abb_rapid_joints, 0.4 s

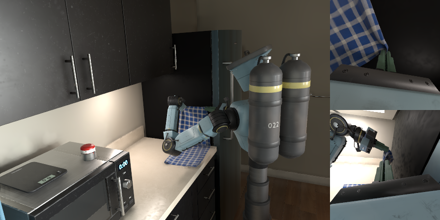R joints 78 18 -90 130 -13 -68 -111, 397 121 1216, 72 69 6, 64 -70 32, 3. L joints 39 39 -5 116 -116 74 136, 534 243 1224, 75 -54 -37, 63 45 63, 2. Torso joints 354. Camera -1141 861 1678, 93 -27 -26, -30 -95 -7
T_ROB_R: MoveAbsJ [78.4,17.8,-90.4,129.8,-13.3,-67.8,-111.5], vmax, fine, tool0;
T_ROB_R: g_MoveTo 2.6;
T_ROB_L: MoveAbsJ [39.1,39.1,-5.0,116.2,-115.7,74.3,136.1], vmax, fine, tool0;
T_ROB_L: g_MoveTo 2.3;
Set_torso [353.5];

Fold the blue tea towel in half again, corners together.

T_ROB_R: MoveAbsJ [80.1,16.0,-96.7,128.8,-12.6,-60.4,-116.3], vmax, fine, tool0;
T_ROB_R: g_MoveTo 0.2;
T_ROB_L: MoveAbsJ [22.9,46.8,7.9,121.2,-105.3,74.5,127.4], vmax, fine, tool0;
T_ROB_L: g_MoveTo 0.0;
